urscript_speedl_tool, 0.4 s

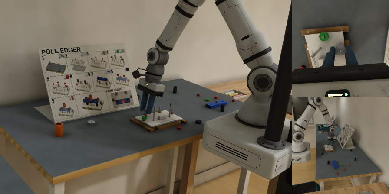R 48 564 1480, -13 99 -11, -63 0 78, 27. Base. Camera 614, 3 33 95, 100 -8 0

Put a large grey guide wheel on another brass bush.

speedl(in_tool([-0.001, 0.000, 0.009, 0.00, 0.00, 0.00]), a=5)
rq_move(255)
set_base([0.000, 0.000, 0.000])
